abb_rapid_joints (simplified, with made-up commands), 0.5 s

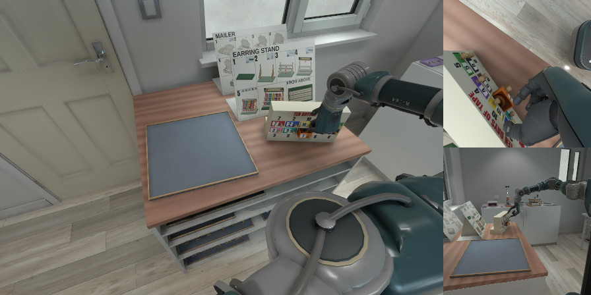R joints 75 128 -89 104 -95 65 12, 191 -681 977, 59 -50 -63, -60 26 -76, 16, tips 15 25 125, 15 67 126, 7 44 75, -10 40 66, -21 39 60. Torso joints 701. Base. Head -50 48. Camera 100 -67 1421, 43 -51 -74, -77 -64 0
MoveAbsJ [74.6,128.2,-89.4,104.3,-95.1,65.0,11.7], v10, fine, tool0;
g_MoveTo 15.9;
Set_thumb [14.9,24.6,124.7];
Set_index [15.4,67.3,125.6];
Set_middle [6.6,43.7,74.5];
Set_ring [-9.9,40.2,65.7];
Set_little [-21.4,38.7,59.7];
Set_torso [700.8];
Set_base [0.0,0.0,0.0];
Set_head [-50.0,47.7];

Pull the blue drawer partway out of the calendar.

MoveAbsJ [69.2,125.0,-88.0,105.8,-100.1,71.0,1.0], v50, fine, tool0;
g_MoveTo 12.7;
Set_thumb [14.9,27.5,124.5];
Set_index [15.4,66.3,125.6];
Set_middle [5.6,43.7,74.5];
Set_ring [-9.9,40.1,65.6];
Set_little [-21.0,39.0,59.2];
Set_base [0.1,-0.1,0.0];
